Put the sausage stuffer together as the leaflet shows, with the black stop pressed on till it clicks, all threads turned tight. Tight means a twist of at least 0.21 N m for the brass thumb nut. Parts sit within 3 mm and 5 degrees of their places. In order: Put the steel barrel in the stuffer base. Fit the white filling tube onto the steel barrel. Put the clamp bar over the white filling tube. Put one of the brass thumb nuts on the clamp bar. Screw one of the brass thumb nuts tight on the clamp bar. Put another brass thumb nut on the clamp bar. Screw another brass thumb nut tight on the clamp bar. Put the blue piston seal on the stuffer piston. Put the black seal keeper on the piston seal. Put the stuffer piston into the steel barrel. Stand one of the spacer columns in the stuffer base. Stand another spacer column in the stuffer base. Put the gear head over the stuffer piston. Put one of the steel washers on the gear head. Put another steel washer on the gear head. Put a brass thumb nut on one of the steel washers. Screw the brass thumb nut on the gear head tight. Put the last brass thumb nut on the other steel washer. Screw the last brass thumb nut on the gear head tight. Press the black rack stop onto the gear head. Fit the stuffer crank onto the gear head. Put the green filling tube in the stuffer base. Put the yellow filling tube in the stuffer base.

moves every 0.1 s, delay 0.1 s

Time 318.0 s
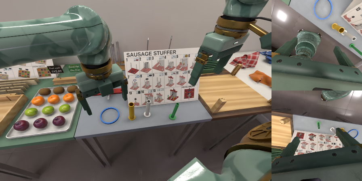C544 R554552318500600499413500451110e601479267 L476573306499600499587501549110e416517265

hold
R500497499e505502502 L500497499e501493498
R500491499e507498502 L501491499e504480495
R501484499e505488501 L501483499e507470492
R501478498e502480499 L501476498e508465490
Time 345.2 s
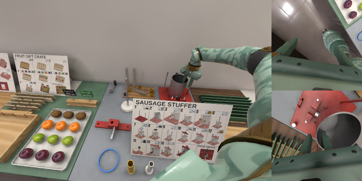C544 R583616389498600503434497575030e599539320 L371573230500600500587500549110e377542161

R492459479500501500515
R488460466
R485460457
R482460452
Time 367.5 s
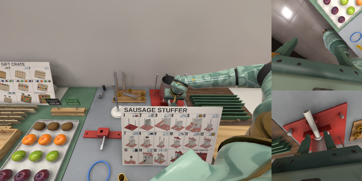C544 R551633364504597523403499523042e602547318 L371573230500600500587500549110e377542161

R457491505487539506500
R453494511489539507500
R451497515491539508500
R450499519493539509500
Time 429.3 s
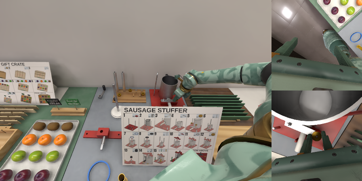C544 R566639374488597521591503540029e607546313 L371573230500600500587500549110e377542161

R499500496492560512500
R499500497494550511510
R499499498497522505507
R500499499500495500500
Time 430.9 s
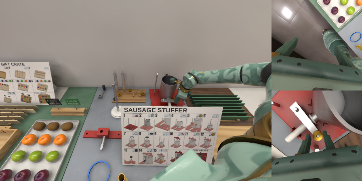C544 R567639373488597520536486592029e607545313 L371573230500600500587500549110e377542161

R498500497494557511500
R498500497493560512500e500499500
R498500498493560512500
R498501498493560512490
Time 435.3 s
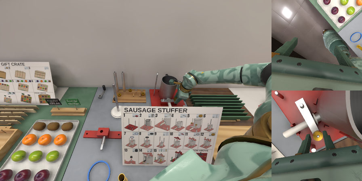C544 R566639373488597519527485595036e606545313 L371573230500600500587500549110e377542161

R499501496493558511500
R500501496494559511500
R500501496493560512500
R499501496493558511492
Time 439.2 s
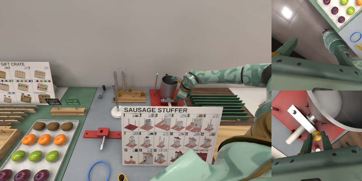C544 R567639373488597520550489586027e607546312 L371573230500600500587500549110e377542161

hold
R501500500
R501499500
R501493499
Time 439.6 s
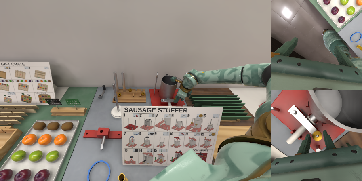C544 R567639373488597520550489586037e607546312 L371573230500600500587500549110e377542161

R500485496500501500500
R495479491500507501500
R485478487501515502506
R470486484502527504500
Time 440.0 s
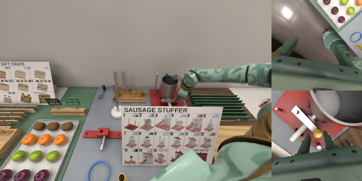C544 R565632371488597521556489582037e610544309 L371573230500600500587500549110e377542161

R457496484503536506500
R450502490504542507500
R448504497505543506500
R448505507506544506500e456509536
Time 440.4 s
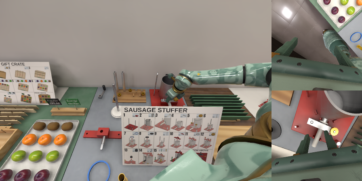C544 R547631366494595529590493543043e603547317 L371573230500600500587500549110e377542161

R449505517507544505500
R452505528508543503500
R457507534507542502500
R463507542507540501500
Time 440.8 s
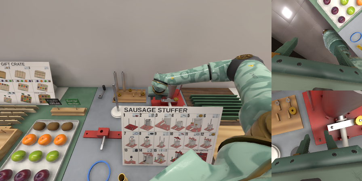C544 R527633374510593537598497482043e578552331 L371573230500600500587500549110e377542161

R469508546507536500500
R477508544506531499500
R485507538505524499500
R492505526503516499500
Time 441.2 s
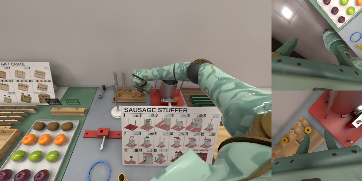C544 R515637393528590534578500437043e550560334 L371573230500600500587500549110e377542161

R496503516502509500500
R500502508502504500500
R502501503501501500500
hold
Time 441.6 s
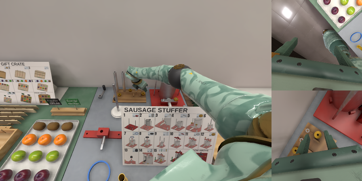C544 R513638399533589533569501428043e541562333 L371573230500600500587500549110e377542161

hold
R501505501
R501512501
R501519500
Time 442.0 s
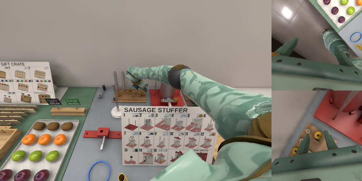C544 R513640399533589533569501428043e540564332 L371573230500600500587500549110e377542161

R501522500501499500500
R501521500
R501516500
R500508500500500500500
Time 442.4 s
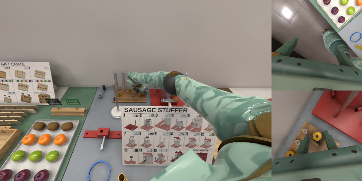C544 R513648400533588534570502428043e535570329 L371573230500600500587500549110e377542161

hold
hold
R500499500500500500460
R501499500500500500460
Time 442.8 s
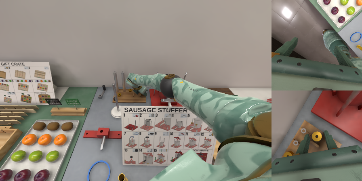C544 R513649400533588534570502428043e534570328 L371573230500600500587500549110e377542161

R500499500500500500468
hold
hold
hold
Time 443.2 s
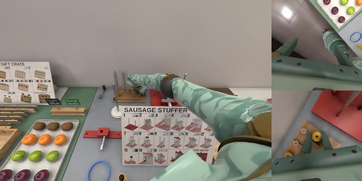C544 R513649400533588534570501428028e534570328 L371573230500600500587500549110e377542161

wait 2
R500493499
R500485498
R502474491499500502500
R506468481498500503500
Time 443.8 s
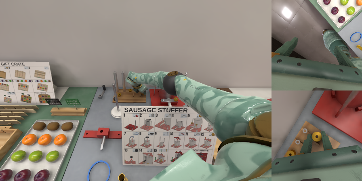C544 R513644398532589534570502428028e541566331 L371573230501600500587500549110e377542161

R518469468496499503500
R531475459496499503500
R544482459
R551487466499500500500
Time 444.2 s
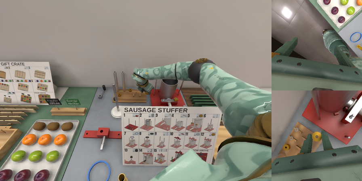C544 R525633383528591531571503430028e567555333 L371573230501600500587500549110e377542161

R552491475501500498500
R548495482502500496500
R536498490502500496500
R523500495502500497500
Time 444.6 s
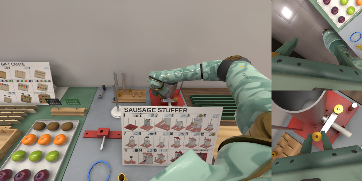C544 R544631375531589534571502430028e585551328 L371573230500600500587500549110e377542161

R511500498
hold
hold
hold
R500500500
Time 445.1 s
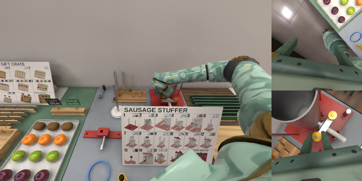C544 R546631374532588534571502430028e587551327 L371573230500600500587500549110e377542161

R500502499
R501505498500500499500
R501505498e496499502
R500505499501500499500
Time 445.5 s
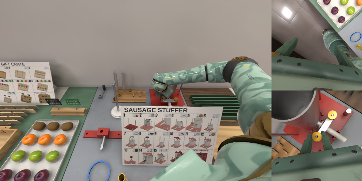C544 R547633374533588534571501430028e586551327 L371573230500600500587500549110e377542161

R500505499
R501506499
R501505500
R500505500
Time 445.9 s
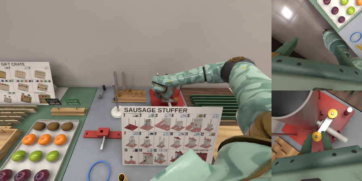C544 R547635374533588535571501430028e585552328 L371573230500600500587500549110e377542161

R500505499
R500505499
R500505499
R500504500
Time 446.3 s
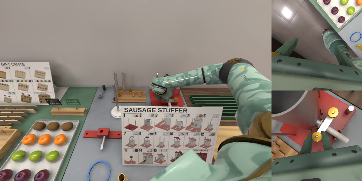C544 R547637374533587535571501430028e585554328 L371573230500600500587500549110e377542161

R500499500
hold
hold
hold
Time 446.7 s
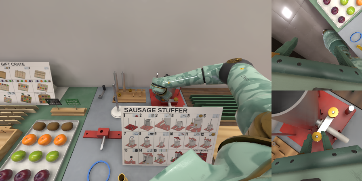C544 R547637374533588535571501430028e585553327 L371573230500600500587500549110e377542161

hold
hold
R500500500500500500510
R500500500500500500508
hold
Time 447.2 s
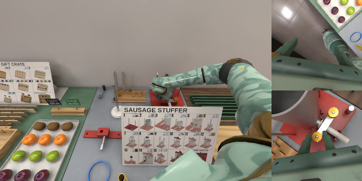C544 R547637374533588535571501430036e585553328 L371573230500600500587500549110e377542161

hold
R501499499499498500500
R500500499498494500500
R499501500496488501500
R499502500492478502500
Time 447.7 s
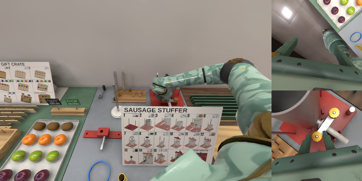C544 R546637374530589535577499436036e586553327 L371573230500600500587500549110e377542161

R499502500489470501500
R499502499488466500500
R499502498488465499500
R500501498487465498500
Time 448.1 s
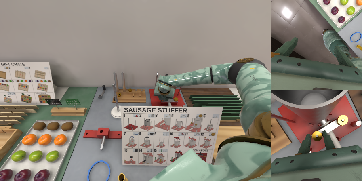C544 R546638373514594531598492479036e592551324 L371573230500600500587500549110e377542161

R500501498488465496500
R500502499489466495500
R501502498491471494500
R501501499494479496500
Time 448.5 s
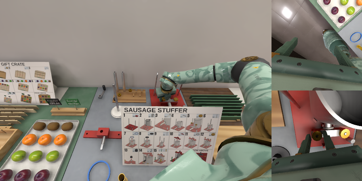C544 R546639373508597521595486528036e592550324 L371573230500600500587500549110e377542161

R500500499497487497500
hold
hold
R501500500502524505485e500499500
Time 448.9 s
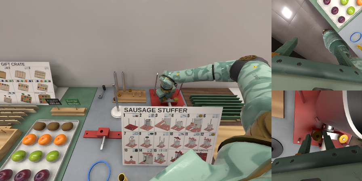C544 R546639373508598519591485539036e591550325 L371573230500600500587500549110e377542161

R501500500504548510500
R500500500506558511500
R500500500506559511500
R500499500506559511500
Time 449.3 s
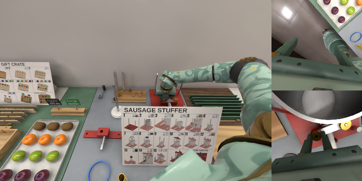C544 R546639373508598519594499465027e592552324 L371574230500600500587500549110e377542161

R501499500506559512492
R501499499506559512500e503502498
R501500499505551510510
R502500498501512502509
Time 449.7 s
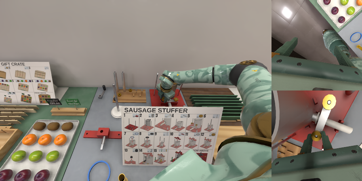C544 R546639373508598518537514408037e592553323 L371573230501600500587500549110e377542161

R501499499498468495500
R500499500495445490500
R500499500494441489500
R500499500494442489500
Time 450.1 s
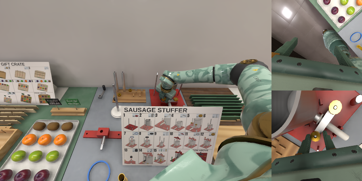C544 R546639373508598519585503447037e592552324 L371573230500600500587500549110e377542161

R500500500495441489500
R500500500495441489500e497492503
R500499500495449490485
R500499500499489498500
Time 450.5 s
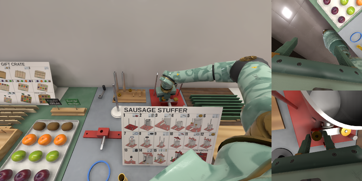C544 R546639373508598519596487527037e591549325 L371573230500600500587500549110e377542161

R500500500503532506500
R499500500505555511500
R500500500506559512500
R500500500506559511492e502504498
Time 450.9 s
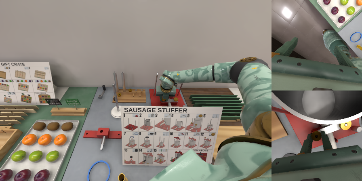C544 R546639373507598519594500465027e592552324 L371574230500600500587500549110e377542161

R501500499506560511500
R501499499506560512500
R501499499505551511510
R502499498501511503509
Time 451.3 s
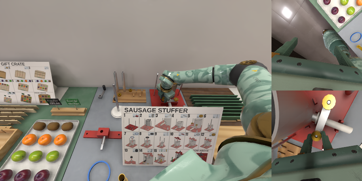C544 R546639373508598518537514408037e593554323 L371573230500600500587500549110e377542161

R501499499498468494500
R500500500495445490500e498492503
R499500501494441489500
R500499500494441489500
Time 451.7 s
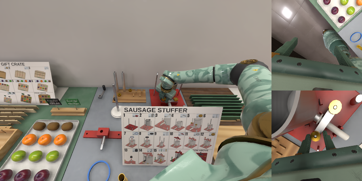C544 R546639373508598519585503447037e592552324 L371573230500600500587500549110e377542161

R500499499495441489500
R500499500495441489500
R500500500495448490485
R500500500499488497500
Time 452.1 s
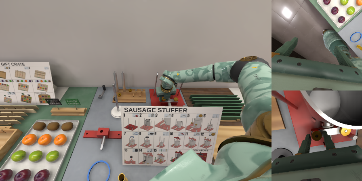C544 R546639373508598519596487526029e591550325 L371573230500600500587500549110e377542161

R499500500503532506500e501501499
R499500500505555511500
R500500500506560512500
R500500500506560511490
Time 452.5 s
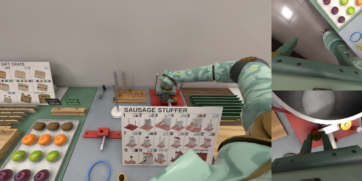C544 R546639373508598519593500464028e592551324 L371573230500600500587500549110e377542161

R501500500506559511500e502503498
R501499499506559512500
R501499499506551510510
R501499498502511502508
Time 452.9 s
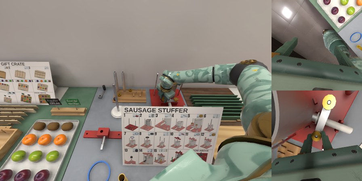C544 R546639373508598519537514408028e592553323 L371573230500600500587500549110e377542161

R502499498497468494500
R502499498495445490500
R501500498494440489500
R501500499494440488500
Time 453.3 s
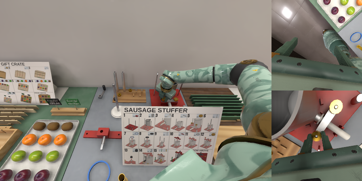C544 R546639373507598519584504446028e592552324 L371573230500600500587500549110e377542161

R501500499494440488500e497491503
R500499500495440489500
R500499500495445490500
R500500500497465493500
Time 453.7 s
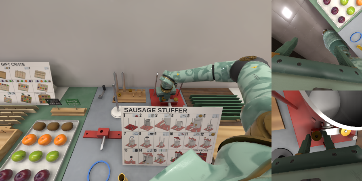C544 R546639373508598519595487528036e591550325 L371574230500600500587500549110e377542161

R500500500499486497500
hold
hold
R500499500502520504485
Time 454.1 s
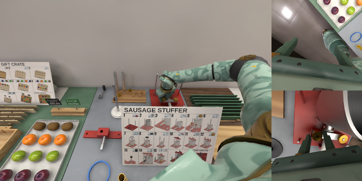C544 R546639373508598519591485540036e591549325 L371574230500600500587500549110e377542161

R500499500503539508500
R501499500504547509500
R500500499505547509500
R500500499505547509500e501502499
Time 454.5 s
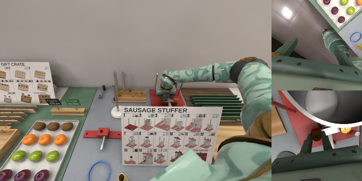C544 R546639373508598519598496479027e592551324 L371574230500600500587500549110e377542161

R500500499505547509492
R500499499504548509500
R500499499505547510500
R501499499505547510500
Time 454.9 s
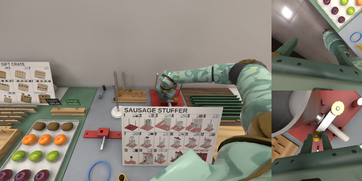C544 R546639373509598519562509422027e592553323 L371574230500600500587500549110e377542161

R501499498505540508510
R501499498501505501509
R501499499497466494500
R500499501495445490500e498492503
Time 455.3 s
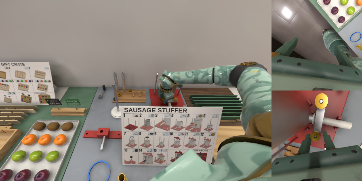C544 R546639373508598519554512417037e592554323 L371574230500600500587500549110e377542161

R500500500494441489500
R500499500494441489500
R500499499494441489500
R500499500494441489500
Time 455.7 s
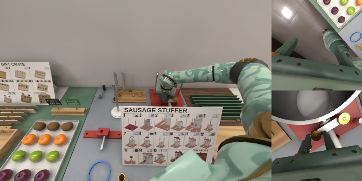C544 R546639373508598519599494487037e592551324 L371574230500600500587500549110e377542161

R500500500495449490485
R500500500499489498500e499497501
R499500500504532507500
R499500500506554511500
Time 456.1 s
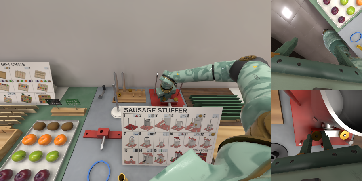C544 R546639373508598519599491507028e591550325 L371574230500600500587500549110e377542161

R500499500506559511500
R500500500505559511492
R501500500505559511500e501504499
R501500499506559512500
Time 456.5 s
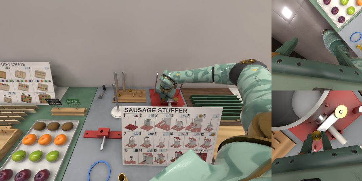C544 R546639373509598518570507429027e592553324 L371574230501600500587500549110e377542161

R501500499506552511510
R502500499502512503509
R502500499498468494500
R500499500495445490500
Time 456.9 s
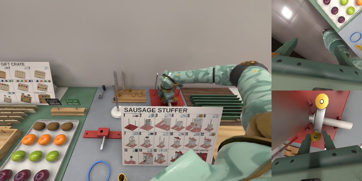C544 R546639373508598519554512417037e592553323 L371573230500600500587500549110e377542161

R499499500494441489500e496492504
R500499500494441489500
R500499500495441489500
R501500499495441489500
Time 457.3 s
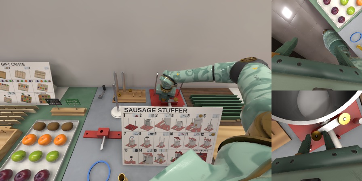C544 R546639373508598519599495487037e592551324 L371574230500600500587500549110e377542161

R500500500495449490485
R500500500499489498500
R500500500503532506500
R501500499505555510500e501503499
